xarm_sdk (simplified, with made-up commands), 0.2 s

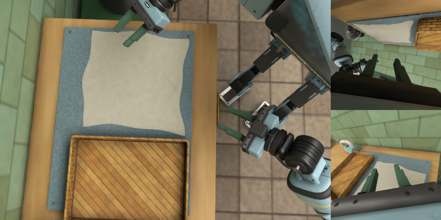R 463 -408 201, 89 -11 -44, -17 -98 -9, 42. L 409 -57 161, 25 -87 -42, 96 26 3, 42. Camera 605 -86 985, -11 -12 -99, -73 68 0
right.set_servo_cartesian([463.4, -407.8, 201.2, -168.0, -63.0, -20.6])
right.set_gripper_position(324)
left.set_servo_cartesian([409.1, -57.3, 161.3, 175.4, 65.4, 101.2])
left.set_gripper_position(325)

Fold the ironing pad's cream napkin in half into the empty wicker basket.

right.set_servo_cartesian([477.4, -409.9, 183.6, -169.9, -61.1, -23.5])
right.set_gripper_position(270)
left.set_servo_cartesian([403.9, -79.0, 150.8, 138.1, 52.3, 60.6])
left.set_gripper_position(271)
